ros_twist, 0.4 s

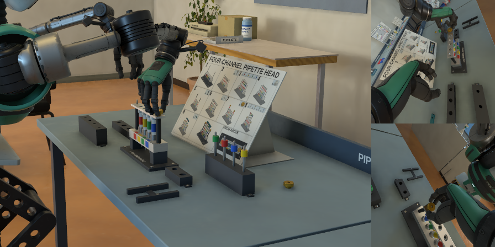R 466 -83 166, 1 0 -100, -86 -52 -1, 24, tips 15 27 124, 24 66 126, 6 66 125, -10 40 66, -22 39 60. L 490 219 217, 0 -1 -100, -49 87 -1, 33, tips 15 -23 125, 23 -71 125, 6 -71 126, -10 -40 66, -21 -39 60. Base. Camera -206 -1621 548, 43 87 -24, 90 -44 0

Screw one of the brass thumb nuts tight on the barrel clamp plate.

right_twist: {linear: {x: 0.000, y: 0.000, z: 0.001}, angular: {x: 0.01, y: 0.00, z: -1.04}}
right_gripper: {position: 0.014}
right_thumb: {thumb_x: 0.002, thumb_y: 0.028, thumb_z: -0.006}
right_index: {index_x: -0.003, index_y: -0.017, index_z: -0.004}
right_middle: {middle_x: 0.000, middle_y: -0.016, middle_z: -0.003}
right_ring: {ring_x: 0.000, ring_y: 0.000, ring_z: 0.003}
right_little: {little_x: 0.002, little_y: 0.001, little_z: 0.000}
left_twist: {linear: {x: 0.000, y: 0.000, z: 0.000}, angular: {x: 0.00, y: 0.00, z: 0.00}}
left_gripper: {position: 0.034}
left_thumb: {thumb_x: 0.000, thumb_y: 0.000, thumb_z: 0.000}
left_index: {index_x: 0.000, index_y: 0.000, index_z: 0.000}
left_middle: {middle_x: 0.000, middle_y: 0.000, middle_z: 0.000}
left_ring: {ring_x: 0.000, ring_y: 0.000, ring_z: 0.000}
left_little: {little_x: 0.000, little_y: 0.000, little_z: 0.000}
cmd_vel: {linear: {x: 0.000, y: 0.000}, angular: {z: 0.000}}
